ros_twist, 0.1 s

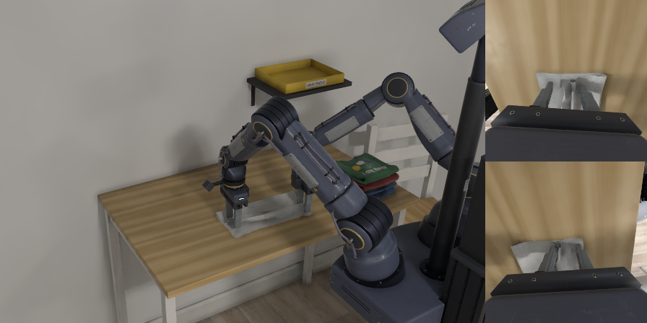R 457 78 21, 0 0 -100, -99 12 1, 38. L 490 326 28, 0 0 -100, 99 -12 0, 52. Base. Camera -737 1049 985, 75 -46 -47, -51 -86 2

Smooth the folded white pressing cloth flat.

right_twist: {linear: {x: 0.031, y: -0.004, z: -0.004}, angular: {x: 0.00, y: 0.00, z: 0.00}}
right_gripper: {position: 0.025}
left_twist: {linear: {x: 0.037, y: -0.005, z: -0.004}, angular: {x: 0.00, y: 0.00, z: 0.00}}
left_gripper: {position: 0.027}
cmd_vel: {linear: {x: 0.000, y: 0.000}, angular: {z: 0.00}}
